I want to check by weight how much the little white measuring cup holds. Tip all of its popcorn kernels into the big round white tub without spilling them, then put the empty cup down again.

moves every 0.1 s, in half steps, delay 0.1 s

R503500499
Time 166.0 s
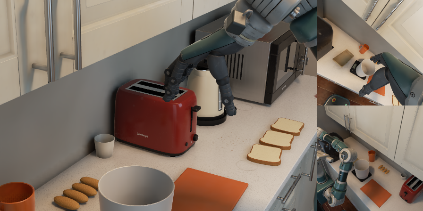C522 R519583461501600500413501549096t515488623i521606624m504606625r487607622l472604602e571547526

hold
Ri501500500r500489501l500498501
Ri502500500m501500500r500458494l502476507
Ri502500500m502500500r502437467l506446496
Rm502500500r503449447l507439468
Rr502476456l505461455
Rr501496479l501488464
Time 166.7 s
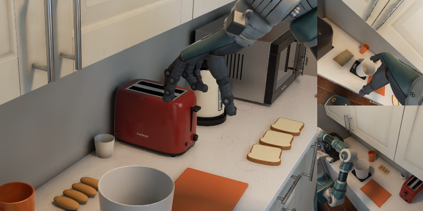C522 R519583461501600500413501549096t515488623i523605624m505606625r488550603l476563606e570547526

Rl500500486
Rr500500498l501500497
R499504510499502502500r500501496l501501497e507496509
R493510532498508506500r500500498l501500498e521488524
R489518555497514509500r500500498l500500498e518496545
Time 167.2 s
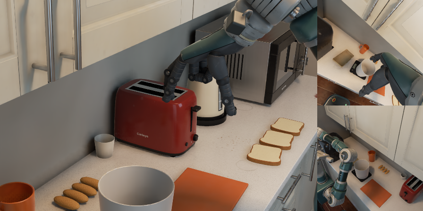C522 R519583461500600500413500549096t515488623i523606624m506606625r490539569l479538562e571547527

R486524576498518512500r500501499l500500499e510506561
R481532589497520514500r500501499
R478536598497522516500
R477540600496524518500
R479542601496524518500
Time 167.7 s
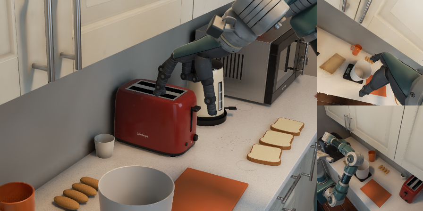C522 R513590481489599497422493562096t515488623i523606624m506606625r490540566l479539560e575548542

R479546601496524518500
R477548600496524518500
R477550600496524518500
R478550598497524516500
R479550596497524516500e518530551
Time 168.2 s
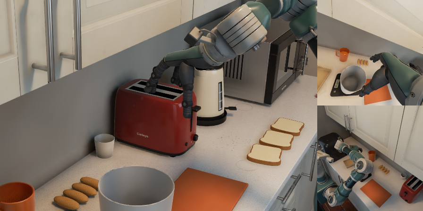C522 R507601507473596497438485577096t515488623i523606624m506606625r490540566l479539560e579554560

R479552595496526518500e517530548
R479554595496526518500e515536548
R479554595496524518500e511540546
R477556596496524518500
R479556595496524518500
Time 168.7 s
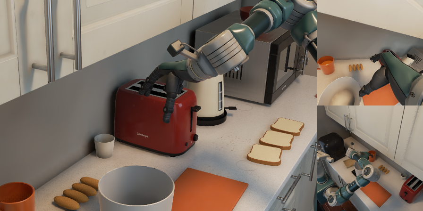C522 R500615533459591500459481589096t515488623i523606624m506606625r490540566l479539560e583563573

R480560593496526518500
R481558591496526518500
R479560590497524516500
R478560592498524516500
R478562592498524518500
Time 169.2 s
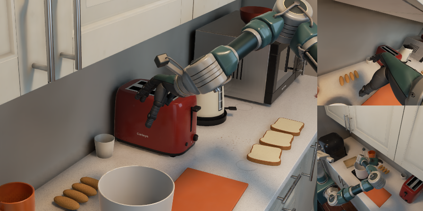C522 R495628555448585506480481596096t515488623i523606624m506606625r490540566l479539560e585575582

R481562591496526518500
R481564589496526518500e495548520
R480564588496524518500e491546514
R478564588496524518500
R480564588496524518500
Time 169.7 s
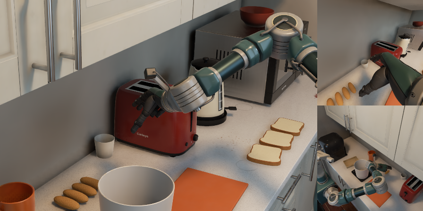C522 R488646582437576516506484599096t515488623i523606624m506606625r490540566l479539560e584587588

R480566588496524518500
R478566586496524518500
R478568586496526518500
R477568583496526518500
R476568581496524518500
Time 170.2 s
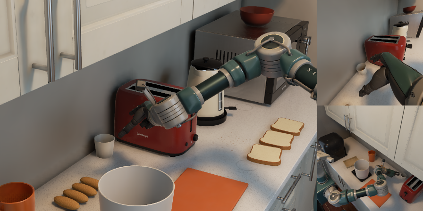C522 R481663605431567527529491595096t515488623i523606624m506606625r490540566l479539560e579601590

R475564576497522516500
R477556564497520514500
R478546550498518512500
R484530528499512510500
R492514510
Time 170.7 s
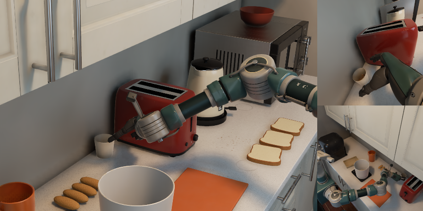C522 R476677623429560538546498589096t515488623i523606624m506606625r490540566l479539560e571616586

hold
R501496496
hold
hold
hold
R500496494
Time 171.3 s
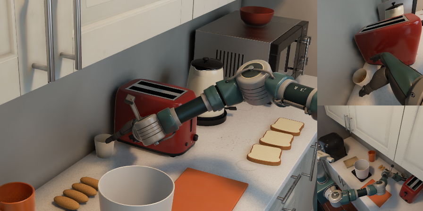C522 R474680626429558540549500587096t515488623i523606624m506606625r490540566l479539560e570618585

hold
R500496494
hold
hold
hold
R490512505
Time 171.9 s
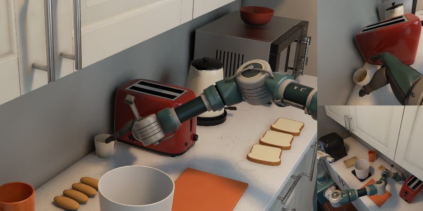C522 R474680625429558540549500587096t515488623i523606624m506606625r490540566l479539560e570618585

R479528512
R471538515
R469536517
R469530515
R472526513
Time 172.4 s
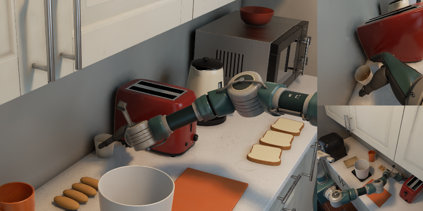C522 R467688629429558540549500587096t515488623i523606624m506606625r490540566l479539560e564625579

R477522511
R481518510
R487514508
R490508503
R496504499
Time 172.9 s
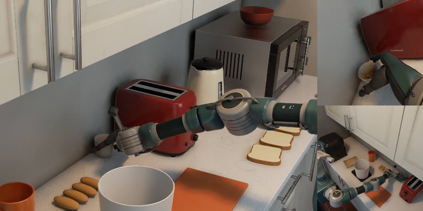C522 R462693633429558540549500587096t515488623i523606624m506606625r490540566l479539560e557634569

hold
hold
Rt500503501i500494501m500497500
R503496497t500508501i500489501m500492500
Rt500512501i501486501m500488500
Rt500512500i501494500m500488500
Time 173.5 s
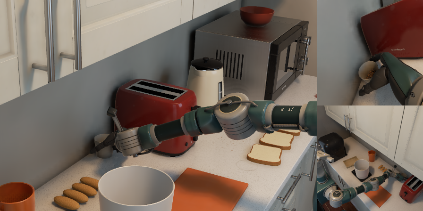C522 R461694633429558540549500587095t515491624i523599625m506603625r490540566l479539560e555636567

Rt500504500i500496500m500495500
Rt500505500i500497500m500495500
Rt500505500i500498500m500498500r500500499l500500499
Rt500510500i500497500m500496500r500500497l500501498
Rt500504500i500497500m500496500r499500500l500501500
